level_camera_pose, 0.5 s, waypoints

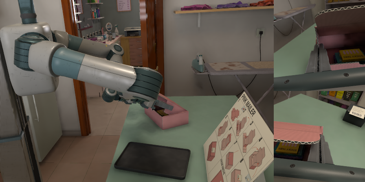R 143 496 1130, 81 50 31, 34 3 -94, 2. L 55 514 1322, 89 28 36, 39 -3 -92, 1. Base. Camera 610, -2 33 94, 100 6 0
R536624533581550531534503406002 L514629581589528536539497408001 B500500500

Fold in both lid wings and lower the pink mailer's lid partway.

R536625533581550531535503406022 L514629581589528536539497408000
